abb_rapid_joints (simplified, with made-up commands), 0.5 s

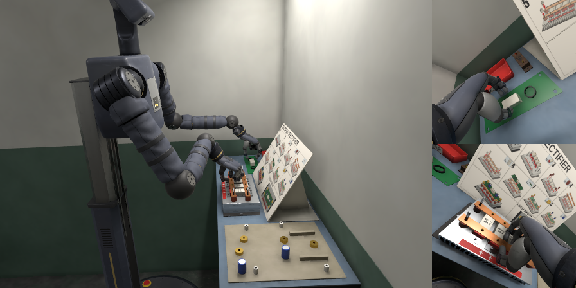R joints 28 6 -76 100 -7 -90 74, 395 79 918, 0 0 -100, 100 4 0, 8, tips 18 30 107, 18 62 108, 6 45 64, -10 42 58, -22 41 52. L joints 2 39 -2 88 38 -52 2, 515 433 898, 0 0 -100, -100 -3 0, 36, tips 15 -21 125, 24 -73 125, 6 -73 125, -10 -40 66, -22 -39 60. Torso joints 867. Base. Camera 369 -1039 1475, -3 95 -32, 100 2 -4
T_ROB_R: MoveAbsJ [27.7,6.4,-76.4,100.3,-7.2,-90.5,74.2], v10, fine, tool0;
T_ROB_R: g_MoveTo 8.2;
T_ROB_R: Set_thumb [18.0,30.0,107.0];
T_ROB_R: Set_index [18.2,61.8,108.1];
T_ROB_R: Set_middle [6.4,44.5,64.5];
T_ROB_R: Set_ring [-10.3,41.7,57.7];
T_ROB_R: Set_little [-21.6,41.1,52.1];
T_ROB_L: MoveAbsJ [2.2,39.3,-2.1,87.8,38.0,-52.0,2.3], v10, fine, tool0;
T_ROB_L: g_MoveTo 36.4;
T_ROB_L: Set_thumb [14.9,-21.3,124.5];
T_ROB_L: Set_index [23.7,-72.6,125.5];
T_ROB_L: Set_middle [6.2,-72.8,125.3];
T_ROB_L: Set_ring [-10.2,-39.9,66.1];
T_ROB_L: Set_little [-21.7,-39.4,59.5];
Set_torso [867.4];
Set_base [0.0,0.0,0.0];

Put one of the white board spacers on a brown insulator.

T_ROB_R: MoveAbsJ [29.4,6.2,-75.8,103.7,-5.4,-94.4,73.4], v60, fine, tool0;
T_ROB_R: g_MoveTo 15.2;
T_ROB_R: Set_thumb [16.7,26.0,106.5];
T_ROB_R: Set_index [17.2,68.3,108.1];
T_ROB_R: Set_middle [6.4,43.5,73.5];
T_ROB_R: Set_ring [-9.3,38.6,63.3];
T_ROB_R: Set_little [-21.9,40.2,57.3];
T_ROB_L: MoveAbsJ [2.2,39.3,-2.1,87.8,38.0,-52.1,2.3], v10, fine, tool0;
T_ROB_L: g_MoveTo 36.2;
T_ROB_L: Set_thumb [14.9,-21.0,124.7];
T_ROB_L: Set_index [23.7,-72.7,125.5];
T_ROB_L: Set_middle [6.2,-72.5,124.5];
T_ROB_L: Set_ring [-10.3,-40.2,65.5];
T_ROB_L: Set_little [-21.2,-39.5,59.3];
